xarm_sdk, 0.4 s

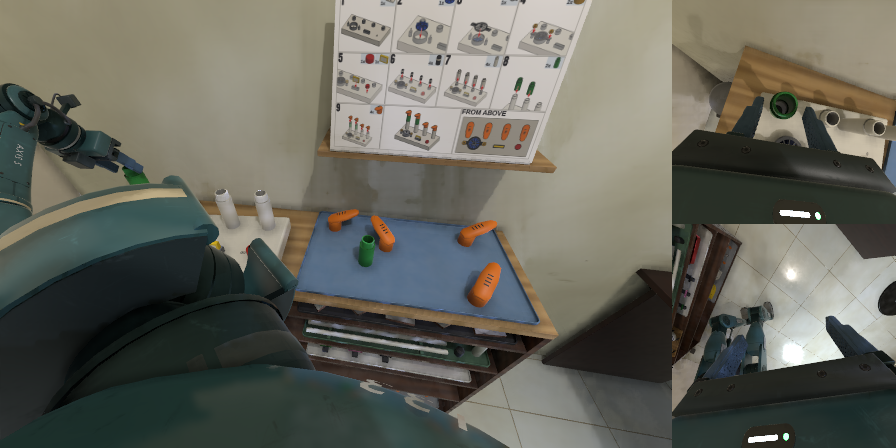R 282 -361 257, 0 0 -100, 0 -100 0, 110. L 31 824 243, 39 41 -82, 72 -69 0, 55. Base. Head 49 41. Camera 84 64 529, 49 57 -66, 76 -65 0
right.set_servo_cartesian([282.5, -361.4, 257.1, -180.0, 0.0, 0.0])
right.set_gripper_position(850)
left.set_servo_cartesian([31.2, 824.0, 243.4, 179.9, -34.5, 46.3])
left.set_gripper_position(426)
base.move(0.0, 0.0, 0.0)
head.move(49.4, 41.3)

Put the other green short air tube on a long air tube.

right.set_servo_cartesian([282.2, -361.5, 257.1, -180.0, 0.0, 0.0])
left.set_servo_cartesian([48.6, 781.6, 274.8, 179.8, -33.1, 46.4])
left.set_gripper_position(468)
head.move(49.3, 41.2)
